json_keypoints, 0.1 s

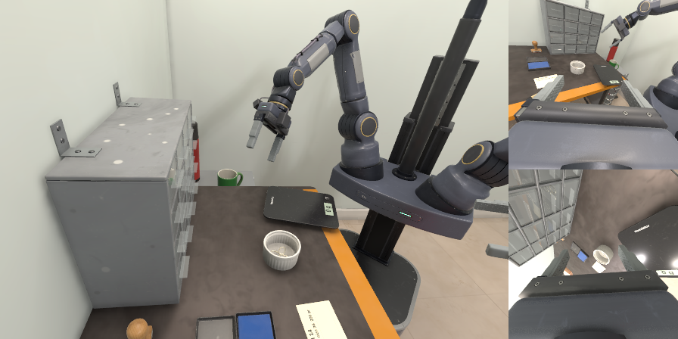R 510 -316 942, 63 13 -77, -78 17 -60, 94. L 488 182 966, 19 -96 -21, -97 -22 13, 110. Camera 1051 51 1256, -70 -51 -50, -62 78 8
{"right": {"points": [434.6, -332.3, 1033.9, 554.0, -326.4, 976.0, 465.3, -306.4, 907.2]}, "left": {"points": [465.8, 297.6, 990.8, 425.3, 168.3, 974.3, 551.1, 196.5, 957.2]}}

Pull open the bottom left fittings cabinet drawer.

{"right": {"points": [484.1, -311.0, 1018.6, 597.0, -295.8, 951.9, 507.7, -307.3, 888.7]}, "left": {"points": [465.9, 297.7, 990.7, 425.3, 168.5, 974.2, 551.1, 196.6, 957.1]}}
